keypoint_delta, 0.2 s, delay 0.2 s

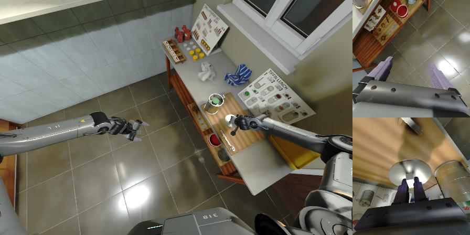R 433 834 317, 15 89 43, -95 0 32, 17. L -212 725 196, 39 91 10, -45 28 -85, 94. Base. Camera 953, 0 93 38, 100 0 0

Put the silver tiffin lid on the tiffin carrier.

R488442528452501516482500494 L500500500 B500500500
